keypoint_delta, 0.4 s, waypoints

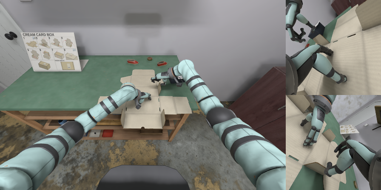R 96 478 504, -15 97 20, -96 -19 21, 25, tips 14 13 90, 13 65 92, 5 37 62. L 10 557 406, 2 100 2, -75 3 -66, 81, tips 14 7 102, 18 -89 104, 4 -88 105. Base. Head 1 44. Camera 1390, 0 76 65, 100 0 0

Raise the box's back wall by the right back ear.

R500497489540491525527507509t500500500i500500500m500500500 L499510502505496502486502487t501499500i501499500m499512502 B500500500
